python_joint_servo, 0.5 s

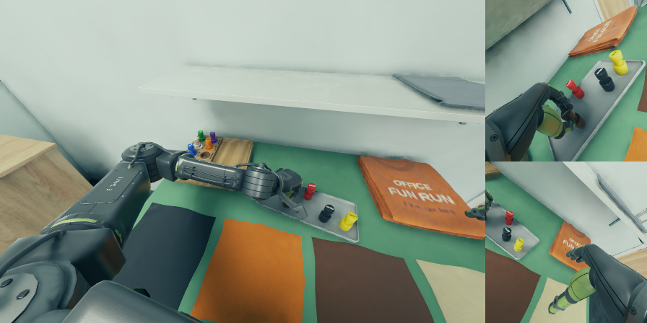R joints 30 126 -19 133 103 -47 34, 343 -360 223, 0 0 -100, 100 0 0, 96, tips 15 -12 123, 21 106 124, 4 106 125, -13 107 122, -28 104 102. L joints 77 30 -88 120 31 -68 69, 458 -23 67, 21 -13 -97, -84 49 -24, 19, tips 15 -27 124, 24 -60 126, 6 -63 125, -10 -42 56, -22 -41 51. Torso joints 336. Base. Head 18 42. Camera 100 24 511, 71 23 -67, 31 -95 0
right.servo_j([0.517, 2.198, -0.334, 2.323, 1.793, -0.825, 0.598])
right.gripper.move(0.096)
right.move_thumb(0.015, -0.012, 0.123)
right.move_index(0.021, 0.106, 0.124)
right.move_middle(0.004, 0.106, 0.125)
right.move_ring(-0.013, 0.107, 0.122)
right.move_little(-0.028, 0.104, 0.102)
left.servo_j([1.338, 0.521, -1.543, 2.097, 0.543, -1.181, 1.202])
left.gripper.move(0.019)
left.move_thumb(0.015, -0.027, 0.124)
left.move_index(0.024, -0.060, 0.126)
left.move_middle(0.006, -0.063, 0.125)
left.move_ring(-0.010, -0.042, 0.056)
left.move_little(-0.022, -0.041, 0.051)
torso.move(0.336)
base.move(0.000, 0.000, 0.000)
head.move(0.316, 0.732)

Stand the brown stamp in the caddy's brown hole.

left.servo_j([1.380, 0.535, -1.506, 2.118, 0.608, -1.219, 1.191])
left.gripper.move(0.005)
left.move_thumb(0.016, -0.041, 0.121)
left.move_index(0.023, -0.053, 0.123)
left.move_middle(0.006, -0.057, 0.122)
left.move_ring(-0.010, -0.044, 0.055)
left.move_little(-0.021, -0.041, 0.051)
